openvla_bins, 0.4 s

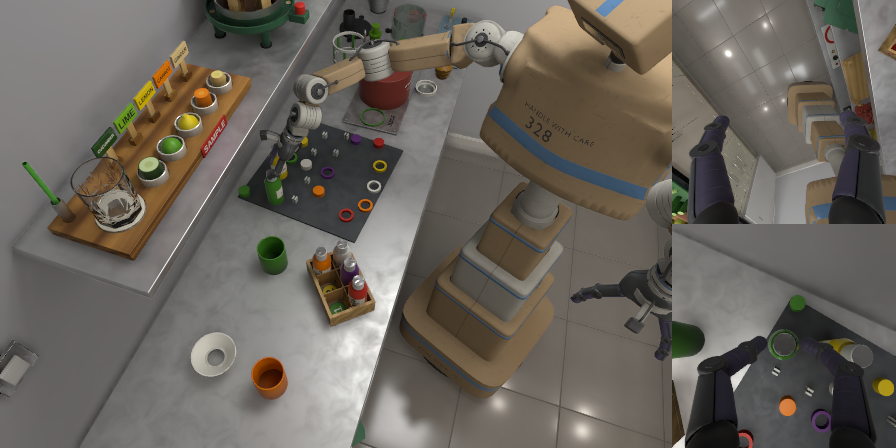R -196 -168 1445, -49 51 71, -6 -83 56, 39, tips 0 -28 145, 0 28 146. L 479 170 811, 1 56 83, -72 -56 40, 126, tips 0 75 146, 0 -74 147. Base. Camera 1260, -1 -56 -83

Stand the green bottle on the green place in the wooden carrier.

127 127 129 128 128 128 79 128 128 128 128 128 128 128 128 128 128 128 128 255 128 128 128 128 128 128 128 128 128
